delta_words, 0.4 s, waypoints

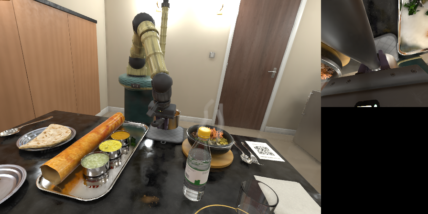R 33 313 645, 9 95 30, -96 0 29, 25. Camera 391, 3 32 95, 100 -8 0

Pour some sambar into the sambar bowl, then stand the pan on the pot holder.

R right 4 down 40 away 3 tipaway 1 close 25
